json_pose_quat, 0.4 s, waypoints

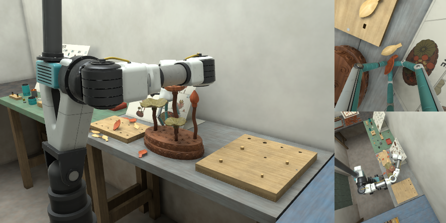R 582 132 14, -3 0 -100, 100 -3 -3, 15, tips 0 -17 200, 12 7 200, -9 5 199. Base. Camera -327 -885 543, 63 71 -31, 74 -67 -4
{"arm": {"position": [0.582, 0.132, 0.014], "rotation": [0.010, -0.718, -0.696, 0.012], "gripper": 0.015, "thumb": [0.000, -0.017, 0.200], "index": [0.012, 0.007, 0.200], "middle": [-0.009, 0.005, 0.199]}, "base": [0.000, 0.000, 0.000]}

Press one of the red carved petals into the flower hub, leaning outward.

{"arm": {"gripper": 0.011, "index": [0.013, 0.007, 0.200], "middle": [-0.004, 0.002, 0.199]}}
